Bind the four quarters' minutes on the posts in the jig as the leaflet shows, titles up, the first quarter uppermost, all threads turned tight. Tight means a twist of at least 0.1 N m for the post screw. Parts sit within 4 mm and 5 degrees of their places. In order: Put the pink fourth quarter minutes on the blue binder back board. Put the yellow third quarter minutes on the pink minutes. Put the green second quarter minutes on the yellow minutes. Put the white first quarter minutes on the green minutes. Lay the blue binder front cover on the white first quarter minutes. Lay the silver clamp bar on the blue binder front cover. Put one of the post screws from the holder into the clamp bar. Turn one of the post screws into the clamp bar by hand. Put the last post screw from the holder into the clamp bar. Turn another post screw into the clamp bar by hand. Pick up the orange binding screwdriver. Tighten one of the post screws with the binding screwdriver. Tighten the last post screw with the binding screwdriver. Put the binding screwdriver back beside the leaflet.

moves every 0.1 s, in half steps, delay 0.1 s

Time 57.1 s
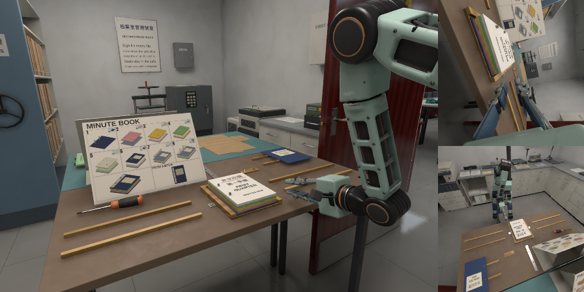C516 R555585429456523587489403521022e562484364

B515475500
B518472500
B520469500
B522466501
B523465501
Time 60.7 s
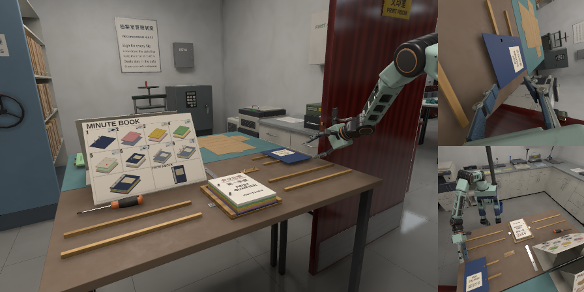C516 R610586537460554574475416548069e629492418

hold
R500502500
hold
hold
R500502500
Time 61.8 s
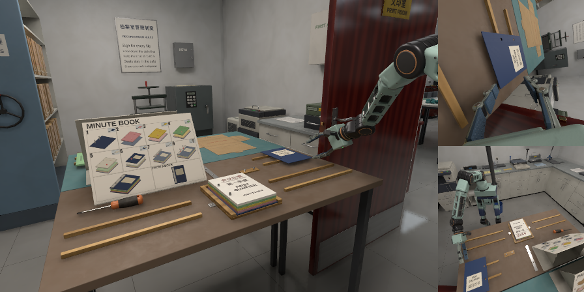C516 R610588538461555574475416548069e628494419

R493522516
R493510514
R493506514
R494500512
R496494509
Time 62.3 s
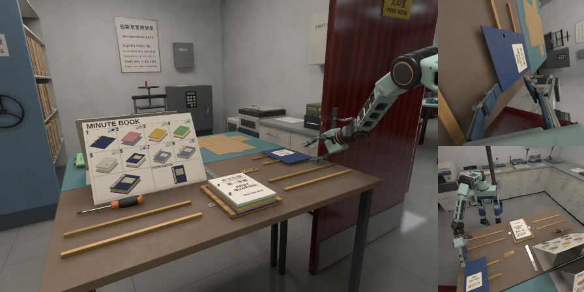C516 R608592542461555574474416548068e629500421

R497490507502502500500
R497486505e489496498
R498488500505500503500
R498490500510498506500
R502494500514500509500
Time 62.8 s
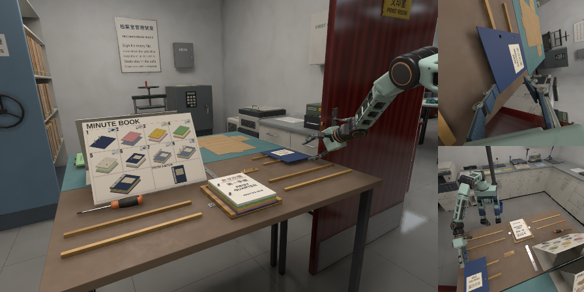C516 R607590543461553575475415547069e628500420

R501496498516500508500
R501498498518500508500
R501498498519500510500
R501498498519500512500
R501498498519500512500
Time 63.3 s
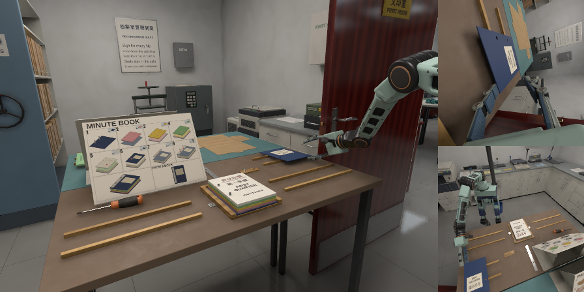C516 R607589542457538582482408533069e628503421

R501500498519500510500
R501500498519500510500
R501500498519500510500
R501500498518500508500
R500500500514500507500
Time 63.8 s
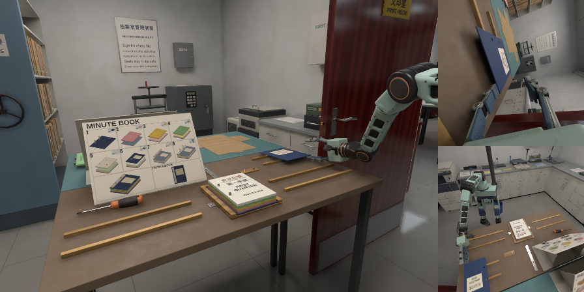C516 R608589542454519587491402516069e629510423

R497502505512500507500
R494500512
R491502514
R490498517
R490502519e496516499
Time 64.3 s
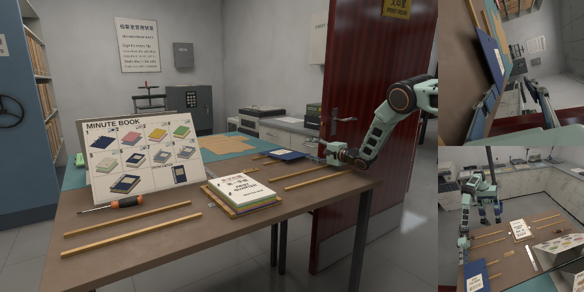C516 R607589544454509588495400508069e631518424

R490500521e494516501
R490500517500500500460e496518501
R494502510500500500460
R499504504500500500460
R500504500500500500460
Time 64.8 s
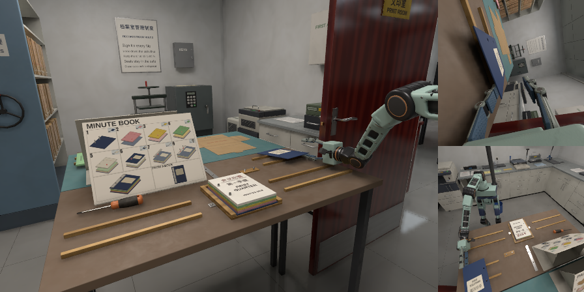C516 R604589548453509588496400508058e630521424

R500504500500500500460
R500502500500500500469
hold
hold
hold
